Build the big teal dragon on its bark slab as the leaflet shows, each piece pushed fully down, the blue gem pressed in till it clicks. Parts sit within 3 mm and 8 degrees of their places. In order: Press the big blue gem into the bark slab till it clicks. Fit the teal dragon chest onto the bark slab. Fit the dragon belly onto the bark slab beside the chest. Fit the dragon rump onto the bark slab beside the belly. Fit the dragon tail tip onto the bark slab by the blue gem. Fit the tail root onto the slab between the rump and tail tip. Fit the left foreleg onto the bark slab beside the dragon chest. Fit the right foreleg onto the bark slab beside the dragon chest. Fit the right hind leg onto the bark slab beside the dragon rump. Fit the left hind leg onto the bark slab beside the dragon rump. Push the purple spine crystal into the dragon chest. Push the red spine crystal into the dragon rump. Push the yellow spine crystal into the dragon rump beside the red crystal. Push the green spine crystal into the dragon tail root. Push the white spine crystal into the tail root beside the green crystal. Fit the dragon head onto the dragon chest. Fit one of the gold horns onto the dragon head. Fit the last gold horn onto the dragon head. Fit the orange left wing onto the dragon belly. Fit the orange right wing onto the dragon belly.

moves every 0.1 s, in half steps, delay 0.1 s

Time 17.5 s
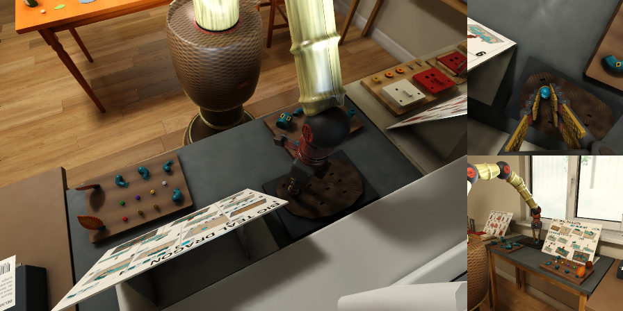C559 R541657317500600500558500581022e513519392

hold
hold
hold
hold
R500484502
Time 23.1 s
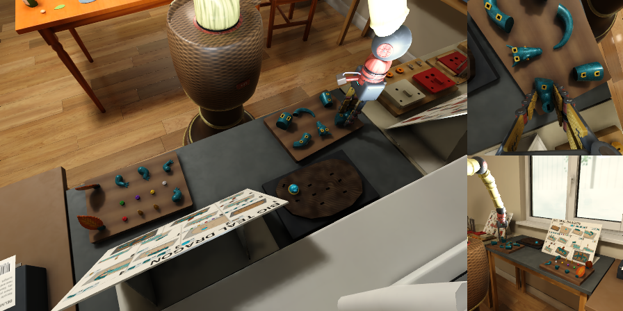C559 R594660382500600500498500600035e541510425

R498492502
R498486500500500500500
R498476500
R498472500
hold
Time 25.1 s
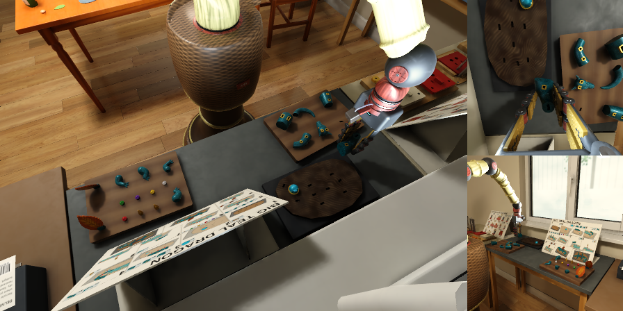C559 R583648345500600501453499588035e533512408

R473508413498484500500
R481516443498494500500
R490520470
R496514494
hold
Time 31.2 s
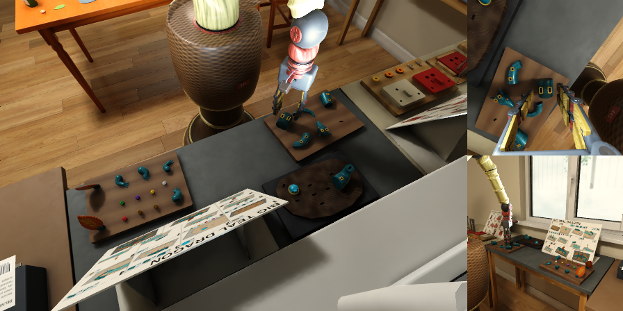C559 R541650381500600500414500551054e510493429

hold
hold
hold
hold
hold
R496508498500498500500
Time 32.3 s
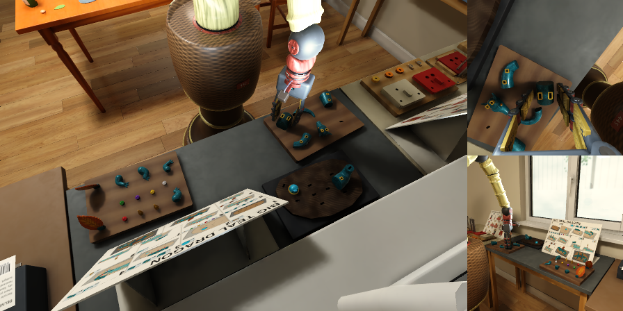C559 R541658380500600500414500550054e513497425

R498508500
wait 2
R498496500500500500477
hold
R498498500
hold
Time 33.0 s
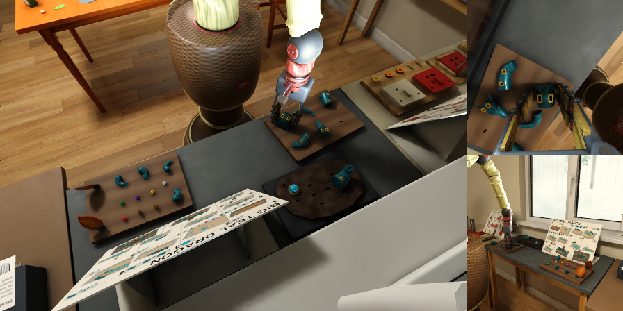C559 R541660380500600500414500550054e514499423

R498498502
hold
hold
hold
hold
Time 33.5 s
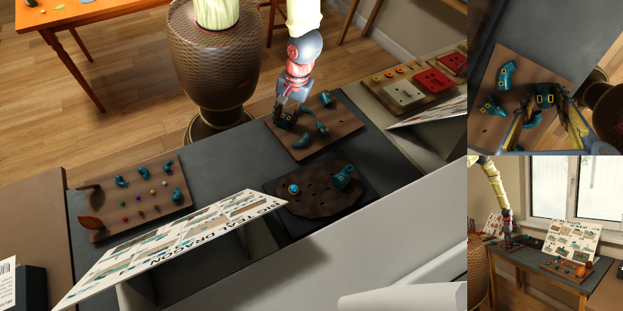C559 R541660380500600500414500550040e514499423

hold
R498496500
R498492500
R498484500
R498476500
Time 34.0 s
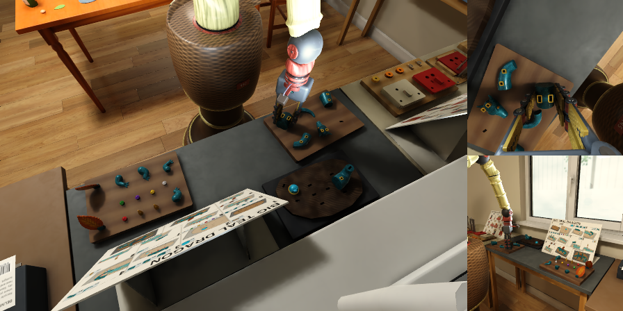C559 R541659380500600500414500550040e513498423

R498474502
R498480502
hold
hold
hold
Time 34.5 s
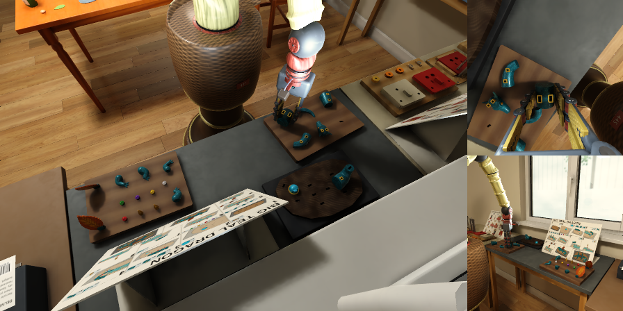C559 R541655381500600500414500550040e512496425

R498478498
R501458490
R512432463500502498500
R522424435500508500500
R535436402500518500500
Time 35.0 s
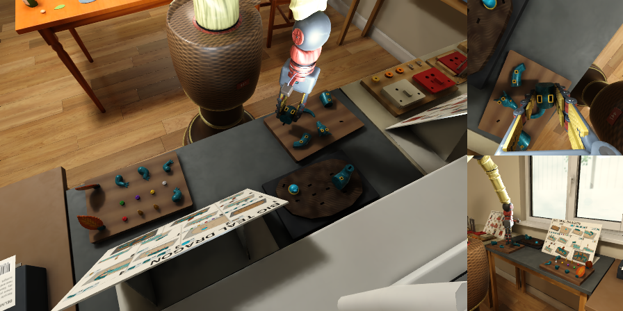C559 R543646376501600500414501551040e510493428

R544458385500530500500
R547478375500544500500
R547484373498554500500
R545488373496556500500
R545490375496550498500
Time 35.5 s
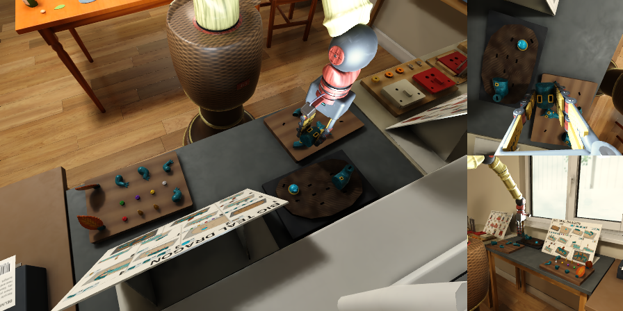C559 R554639346499600501437499577040e515498415

R543506379496538498500
R540526388496528498500
R529550416
R519562449
R507554482498500500500
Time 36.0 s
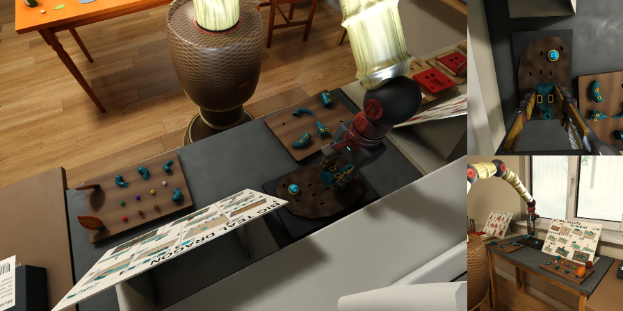C559 R564647318499600500459499591040e523517395

R502532496
R498512504
R498502504
hold
hold
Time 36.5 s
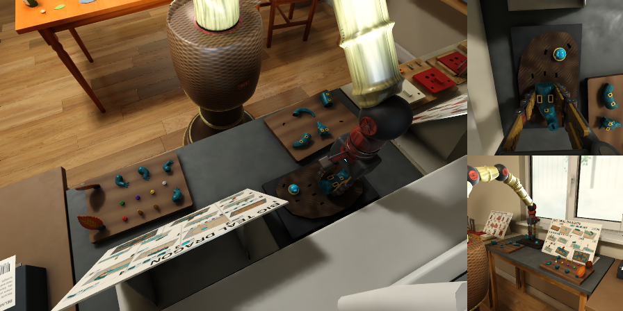C559 R564652318499600499459500591040e524520393

hold
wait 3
R500496502
hold
hold
R498496502
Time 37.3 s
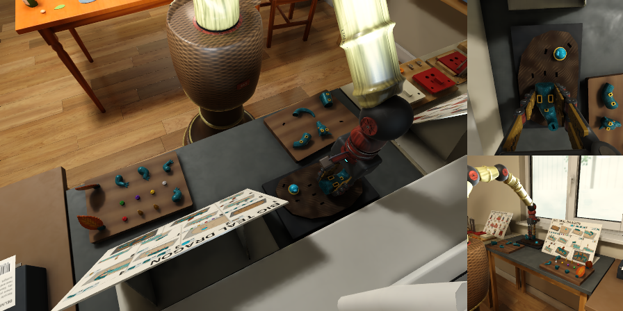C559 R565652318499600500459500591040e525521393

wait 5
R502498504502500498500
R502502504
R502504502
R500506502
R498506502
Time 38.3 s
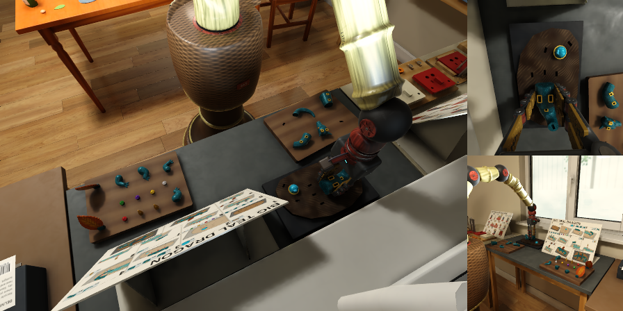C559 R565653318500600500459500591040e525521393

R498508502
R498508500
R498508502
R498508502
R498506502
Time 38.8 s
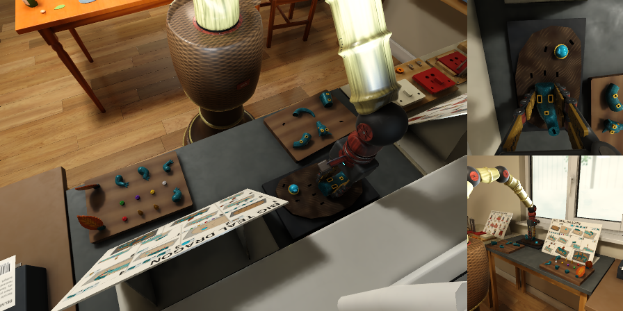C559 R565656318500600500459500591040e525523392

R498506502
R498512502
R498516502
R498498500
hold
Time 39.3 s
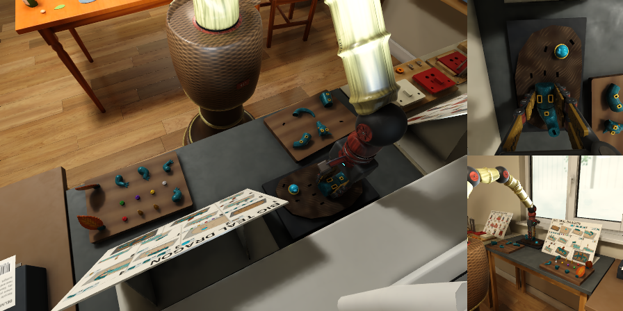C559 R565656318500600500459500591040e526524392

R498498502
hold
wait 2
R498498502500500500510
hold
hold
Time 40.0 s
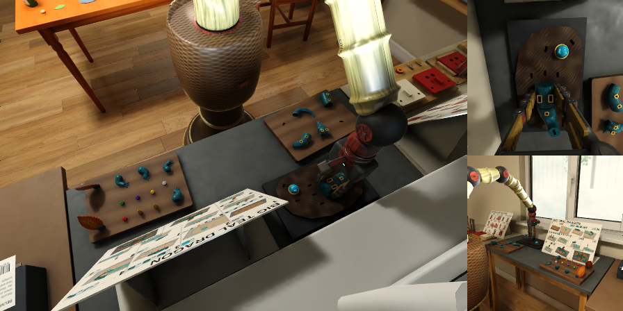C559 R565656318500600500459500591040e525523392

hold
R498498502
hold
R498490502
R498476502
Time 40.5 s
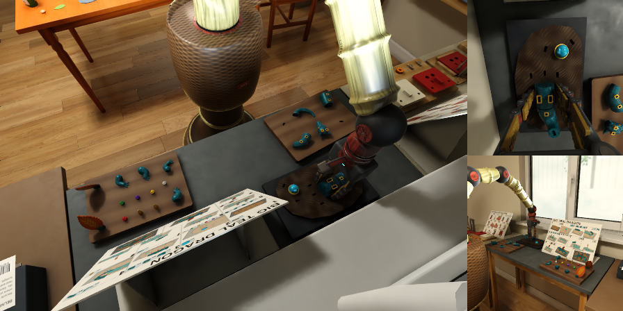C559 R565657318500600500459500591050e525524392

R500452504
R503422516
R506406540500504500500
R512416575500520500500
R518442605502540500500
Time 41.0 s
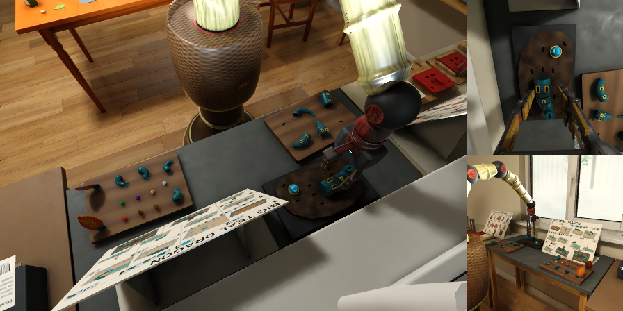C559 R566644321500600500459500591050e524514398

R521470623502564500500
R521486623502582502500
R520496613502594502500
R518498601502598500500
R515498593502600498500
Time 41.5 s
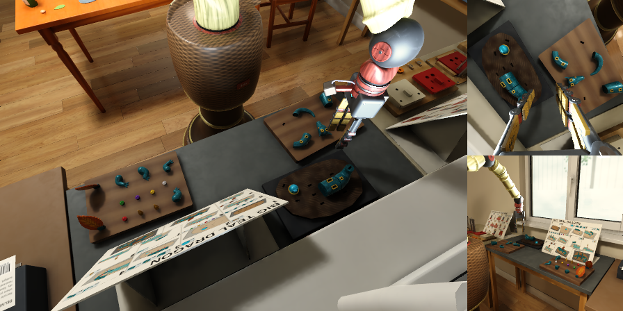C559 R571636349500600499515501599050e523500416

R513498591502600498500
R515496593502600500500
R516498599502598500500
R518498609502594500500
R519506619502586500500
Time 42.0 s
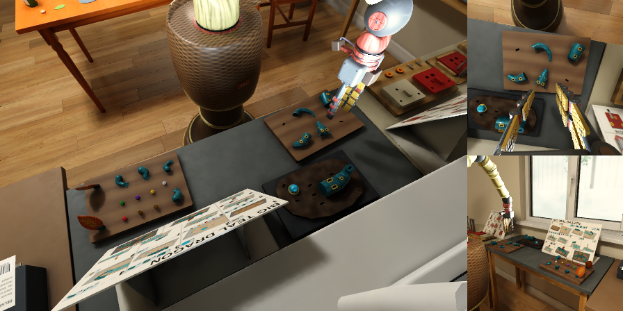C559 R577636376500600499590500545050e523493432

R521518619502570500500
R516536609502548500500
R512552577502524498500
R507558546502508498500
R501548520
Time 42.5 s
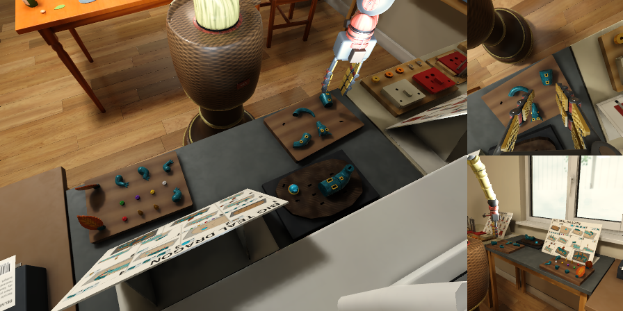C559 R581645401500600499600500501050e529494439

R498528508
R496510502
hold
hold
hold
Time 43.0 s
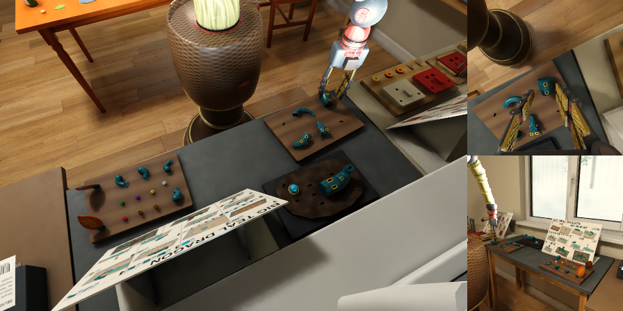C559 R582651403500600500600500501050e531496438

hold
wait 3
R498496498
hold
hold
hold
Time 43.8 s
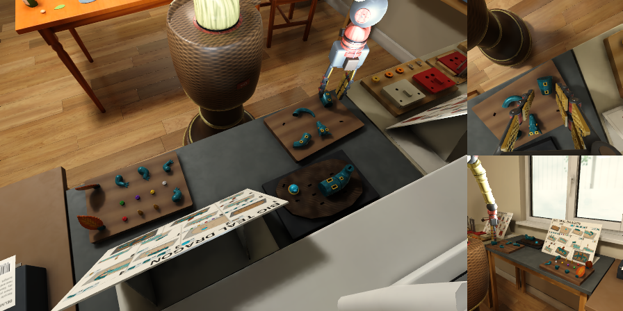C559 R582650403500600500600500501050e531496438

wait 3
R498508504
R500520504
R500532504
R500536502
R496532502
R496520500
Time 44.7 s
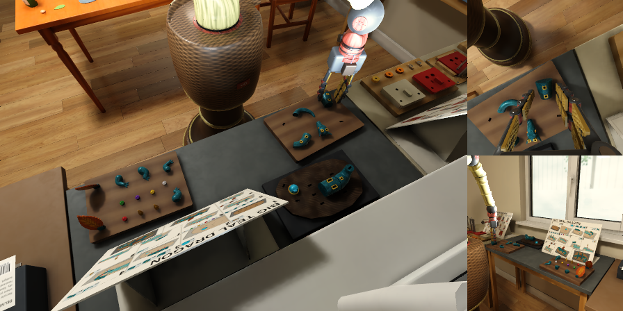C559 R582657403500600500600500501050e534500436

hold
hold
hold
R498498500500500500476
hold
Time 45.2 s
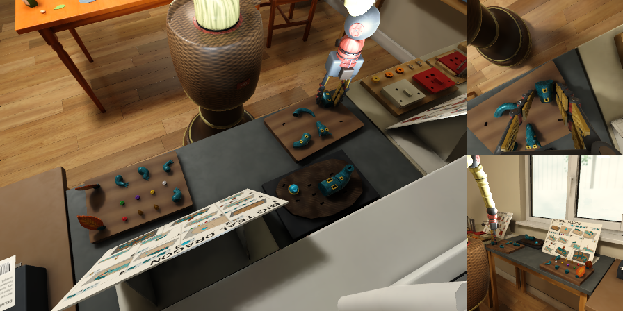C559 R582659403500600500600500501050e535502435

hold
hold
hold
hold
hold
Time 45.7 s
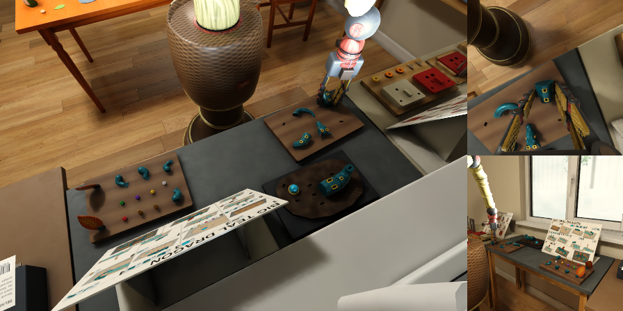C559 R582660403500600500600500501040e535502435

hold
hold
hold
hold
hold
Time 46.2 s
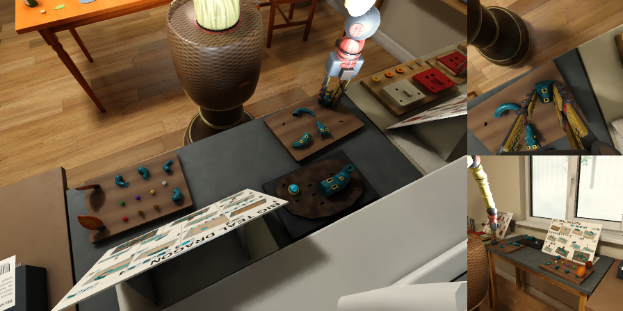C559 R582660403500600500600500501035e535502435

R498494500
R498490500
R498482500
R498474502
R498474502
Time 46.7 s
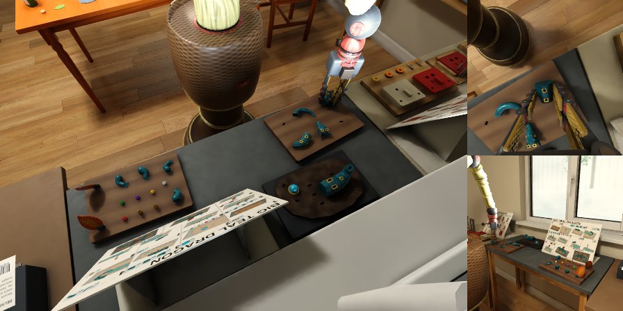C559 R582658403500600500600500501035e535501436

hold
R496494500
hold
hold
R498478500
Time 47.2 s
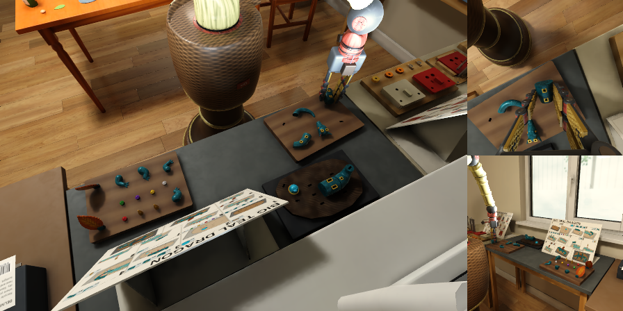C559 R582656403500600500600500501035e533499437

R496456496
R493422482
R484402463500502500500
R476402431500512500500
R467422404502526502500
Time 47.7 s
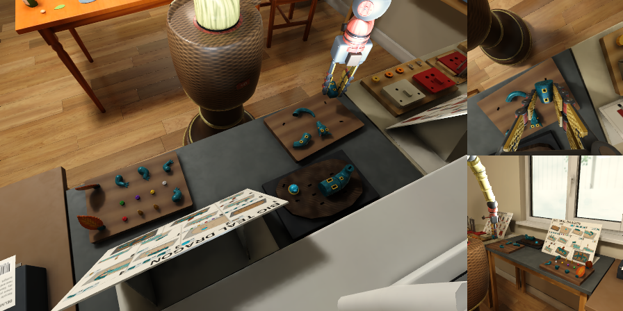C559 R581643400501600499600499501035e526492440

R461452382502540502500
R459476372500550502500
R455488370498564502500
R455488372498574502500
R453488372498582502500
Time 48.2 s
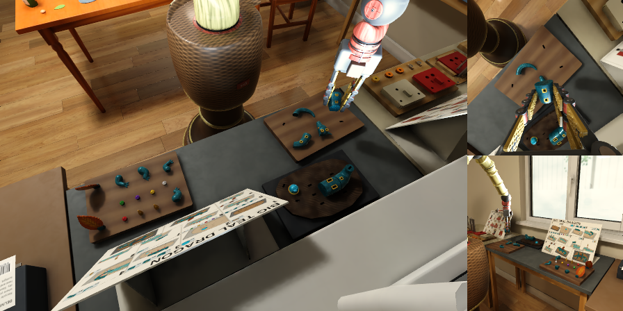C559 R572631372500600501594500465035e520491429

R453490370498584502500
R455492370498580500500
R455492370496572500500
R455500372496560500500
R455514374498548502500
